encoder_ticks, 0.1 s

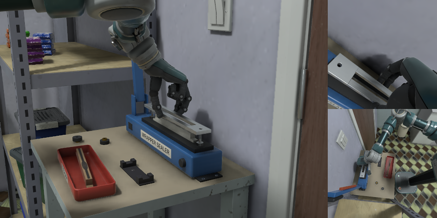R joints 96 29 -109 94 -124 68 -100, 626 -63 103, -3 -7 -100, 99 -11 -2, 33, tips 15 23 124, 23 70 125, 6 71 125, -10 42 56, -22 42 51. Torso joints 713. Base. Camera 117 -815 350, 53 81 -26, 84 -55 -1
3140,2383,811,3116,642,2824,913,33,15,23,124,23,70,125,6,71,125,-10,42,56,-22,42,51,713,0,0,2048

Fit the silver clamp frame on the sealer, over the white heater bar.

3134,2381,809,3114,635,2822,918,18,17,44,119,22,60,123,6,59,122,-10,42,56,-21,42,51,714,0,0,2048
